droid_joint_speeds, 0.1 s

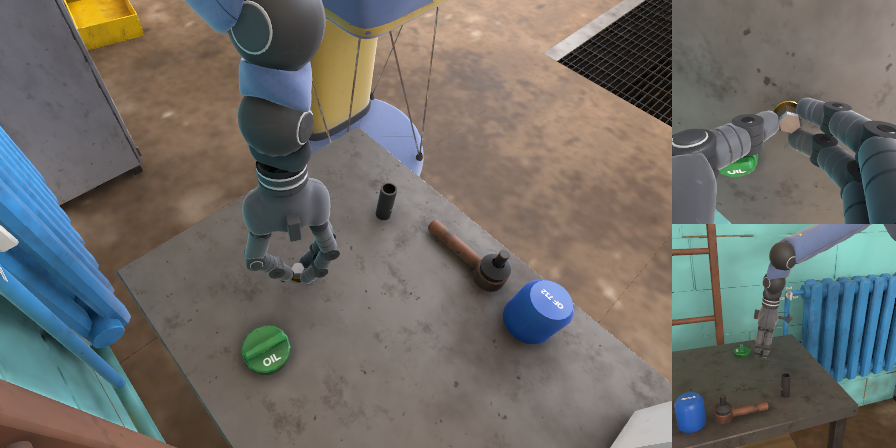R joints -3 117 -13 110 -60 13 48, 574 -730 819, 14 -7 -99, 42 91 0, 10, tips 0 -15 176, 15 20 178, -15 14 177. Torso joints 473. Camera 822 -893 1388, -39 39 -83, 66 75 4

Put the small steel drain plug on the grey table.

[-0.42, 0.07, 0.53, 0.28, -0.04, -0.16, 0.59, 1.00, 0.000, 0.000, 0.000, 0.000, 0.000, 0.000, 0.000, 0.000, 0.000, 0.000]
